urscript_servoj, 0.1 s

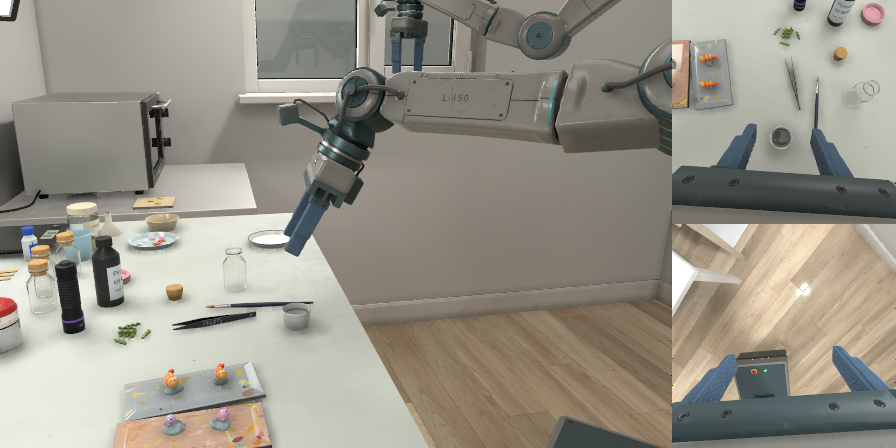R joints 48 0 68 0 -116 0, 725 -239 1084, 0 0 -100, 0 -100 0, 110. L joints -4 34 95 14 -68 -134, 507 528 873, 38 30 -88, 63 -77 0, 62. Torso joints 917. Camera 56 1110 1108, 53 -80 -28, -84 -55 0
servoj([0.8378, -0.0003, 1.1797, -0.0017, -2.0163, -0.0009]) # right
rq_move(0) # right
servoj([-0.0718, 0.5924, 1.6515, 0.2385, -1.1929, -2.3423]) # left
rq_move(111) # left
set_torso([0.917])

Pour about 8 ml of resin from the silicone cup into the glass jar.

servoj([0.8352, -0.0003, 1.1816, -0.0016, -2.0155, -0.0009]) # right
servoj([-0.0710, 0.5896, 1.6479, 0.2364, -1.1905, -2.3436]) # left
